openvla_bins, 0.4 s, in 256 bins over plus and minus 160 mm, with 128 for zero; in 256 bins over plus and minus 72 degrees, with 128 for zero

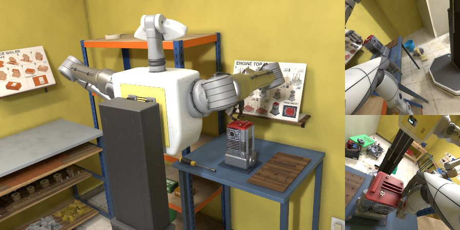R 333 20 1709, 7 94 32, -83 24 -50, 6, tips 17 35 122, 18 67 124, 7 48 78, -11 44 71. L -135 178 1748, 8 95 31, -93 -4 36, 74, tips 9 10 133, 16 -112 134, 6 -47 81, -11 -43 72. Base. Camera 817, -8 -95 -31

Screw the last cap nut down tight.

127 128 127 122 52 103 14 128 128 128 128 128 128 128 127 130 128 128 128 128 128 128 128 128 128 182 128 128 128 128 128 128 128 128 128 128 128 128 128 128 128
